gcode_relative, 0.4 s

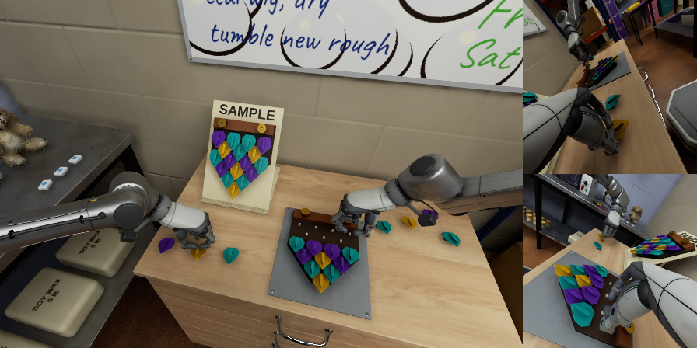R 525 -181 74, -11 5 -99, 23 97 3, 3, tips 17 37 122, 19 65 123, 7 47 73, -11 44 66. L 475 206 27, -4 -5 -100, -18 98 -5, 0, tips 18 -41 122, 20 -59 123, 7 -47 77, -11 -44 68. Base. Camera 137 9 637, 72 7 -69, 9 -100 0

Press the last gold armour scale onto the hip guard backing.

T1 G91 G1 X42.2 Y-85.5 Z1.1 A0.3 B-1.8 C0.0 S5.2
T1 M100 (thumb) -1.2 -1.5 0.6
T1 M100 (middle) 0.0 0.0 3.2
T1 M100 (ring) 0.0 0.2 2.7
T2 G91 G1 X7.7 Y-35.2 Z43.9 A0.1 B0.6 C-1.9 S0.1
T2 M100 (thumb) -1.4 11.0 6.6
T2 M100 (index) -3.1 -9.6 7.4
T2 M100 (middle) 0.1 -0.1 -4.5
T2 M100 (ring) 0.0 -0.6 -4.5
